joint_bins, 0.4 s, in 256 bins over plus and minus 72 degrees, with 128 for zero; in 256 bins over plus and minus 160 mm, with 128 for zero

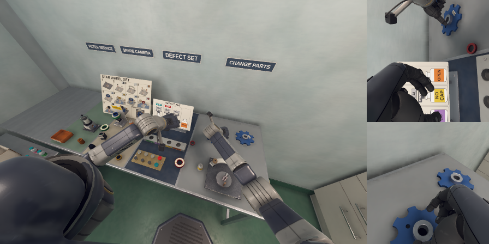R joints -10 45 -41 48 -15 -72 116, 657 -34 927, 38 22 -90, 51 -86 0, 36, tips 15 12 124, 15 82 125, 6 44 75, -10 40 66, -22 39 60. L joints 71 51 -90 113 31 -61 -19, 513 238 1053, 42 38 -83, -67 74 0, 35, tips 15 -22 125, 24 -72 125, 7 -72 125, -10 -40 66, -21 -39 60. Torso joints 714. Base. Camera 110 26 1575, 65 21 -73, 31 -95 0

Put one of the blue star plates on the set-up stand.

126 127 128 122 126 133 132 94 128 128 128 128 128 128 128 128 128 128 128 128 128 128 128 128 128 128 128 128 128 128 93 128 128 128 128 128 128 128 128 128 128 128 128 128 128 128 128 128 128 128
